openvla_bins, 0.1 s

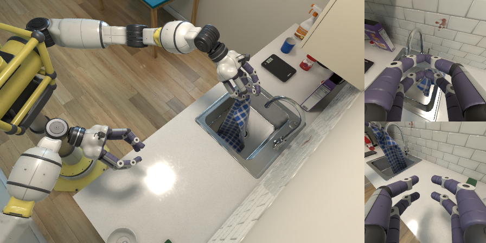R -210 146 1046, 86 33 39, -12 87 -47, 37, tips 29 -31 234, 29 31 234, -29 31 234, -29 -31 234. L 330 -140 1106, 67 62 40, -45 77 -44, 0, tips 29 8 234, 29 -10 235, -29 -13 233, -29 11 232. Camera 2160, 8 -47 -88

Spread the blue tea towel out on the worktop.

128 128 128 128 128 128 46 128 128 128 128 128 128 128 128 128 128 128 128 126 120 114 127 130 127 0 128 128 128 128 128 128 128 128 128 128 128 128
